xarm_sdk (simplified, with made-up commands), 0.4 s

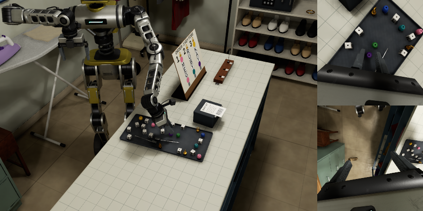R 357 -69 332, 0 0 -100, 0 100 0, 110. L 583 395 51, -4 46 -88, 100 9 0, 30. Base. Camera 1669 393 1113, -77 -4 -64, -2 100 -4
right.set_servo_cartesian([357.1, -68.6, 331.8, 180.0, 0.0, 180.0])
right.set_gripper_position(850)
left.set_servo_cartesian([583.0, 395.1, 50.7, -179.8, -27.8, 94.9])
left.set_gripper_position(230)
base.move(0.0, 0.0, 0.0)

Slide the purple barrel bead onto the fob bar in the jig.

right.set_servo_cartesian([357.0, -68.5, 331.8, 180.0, 0.0, 180.0])
left.set_servo_cartesian([582.5, 395.7, 46.5, -180.0, -27.7, 95.0])
